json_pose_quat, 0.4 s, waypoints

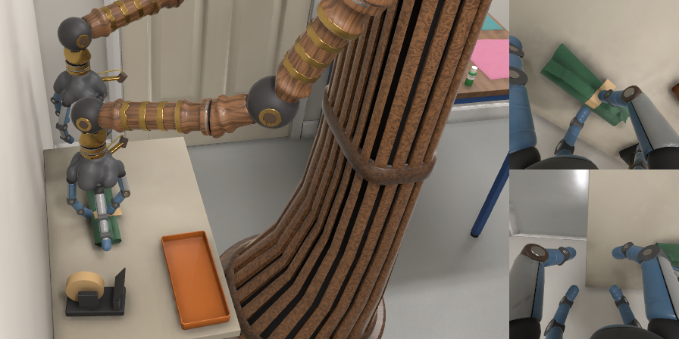R 614 -254 88, 0 0 -100, 65 76 0, 99, tips 0 -59 179, 58 0 179, 0 59 179, -59 0 179. L 595 16 33, -1 7 -100, -100 -4 1, 30, tips 0 24 178, 145 0 158, 0 -26 179, -146 0 157. Base. Camera 613 1172 1213, -25 -70 -67, -96 25 10
{"right": {"position": [0.614, -0.254, 0.088], "rotation": [0.000, 0.344, 0.939, 0.001], "gripper": 0.099, "thumb": [0.000, -0.059, 0.179], "index": [0.058, 0.000, 0.179], "middle": [0.000, 0.059, 0.179], "ring": [-0.059, 0.000, 0.179]}, "left": {"position": [0.595, 0.016, 0.033], "rotation": [0.020, -0.722, 0.691, 0.028], "gripper": 0.030, "thumb": [0.000, 0.024, 0.178], "index": [0.145, 0.000, 0.158], "middle": [0.000, -0.026, 0.179], "ring": [-0.146, 0.000, 0.157]}, "base": [0.000, 0.000, 0.000]}

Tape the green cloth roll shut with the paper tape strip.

{"right": {"rotation": [0.000, 0.343, 0.939, 0.000], "index": [0.059, 0.000, 0.179], "middle": [0.000, 0.060, 0.179]}, "left": {"position": [0.594, 0.017, 0.027], "gripper": 0.053, "thumb": [0.000, 0.040, 0.180], "index": [0.146, 0.000, 0.158], "middle": [0.000, -0.033, 0.179], "ring": [-0.146, 0.000, 0.158]}}
